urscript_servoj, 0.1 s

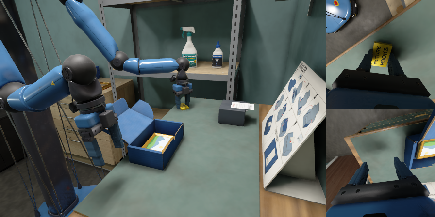R joints 1 15 100 0 -103 -1, 558 -222 1012, 20 0 -98, 0 100 0, 74. L joints 20 25 65 0 -91 -63, 555 393 905, 0 0 -100, 68 73 0, 44. Torso joints 808. Base. Camera 888 -563 1320, -39 83 -39, 91 41 -5
servoj([0.0124, 0.2644, 1.7386, -0.0002, -1.8063, -0.0125]) # right
rq_move(55) # right
servoj([0.3557, 0.4439, 1.1430, -0.0031, -1.5868, -1.1011]) # left
rq_move(136) # left
set_torso([0.808])
set_base([0.000, 0.000, 0.0000])

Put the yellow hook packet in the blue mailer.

servoj([0.0132, 0.2636, 1.7402, 0.0003, -1.8067, -0.0131]) # right
servoj([0.3396, 0.4303, 1.2485, -0.0033, -1.6771, -1.1311]) # left
rq_move(152) # left
set_base([0.000, 0.000, -0.0001])
